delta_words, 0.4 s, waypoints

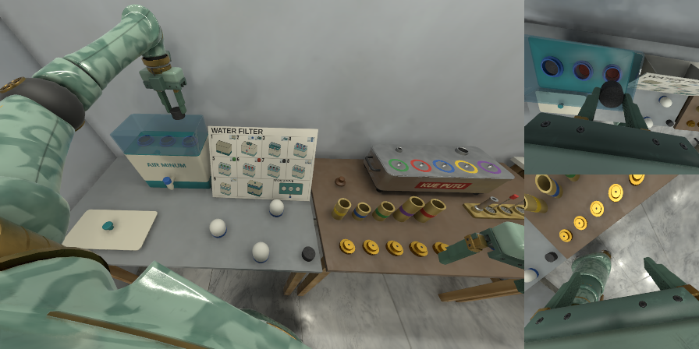R 421 369 86, 0 100 0, 91 0 -41, 110. L -291 290 561, 1 100 0, 99 -1 -13, 40. Base. Head 24 48. Camera 639, 0 74 67, 100 0 0

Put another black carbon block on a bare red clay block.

R right 0 L down 80 away 1 tipaway 0 close 10 B500500500
